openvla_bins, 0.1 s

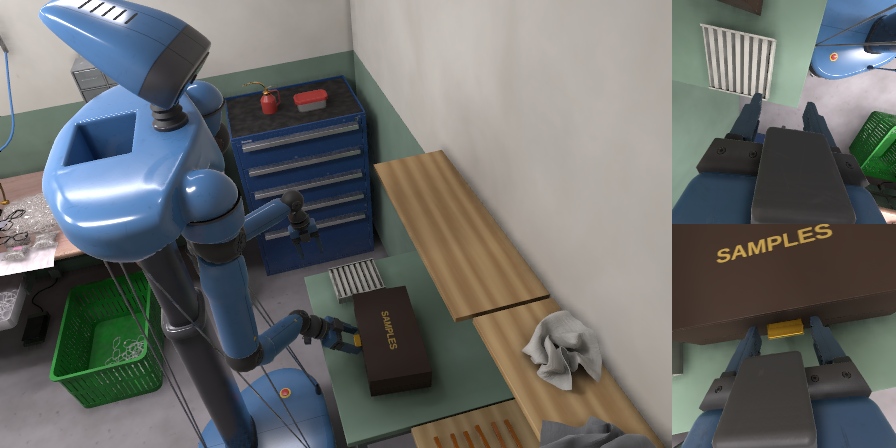R 63 389 1686, 82 37 45, 12 65 -75, 72. L -89 100 1806, 25 79 56, -95 32 -3, 60. Base. Camera 1463, -9 -75 -66

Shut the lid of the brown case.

123 126 124 128 127 129 195 128 128 128 128 128 128 163 128 128 128
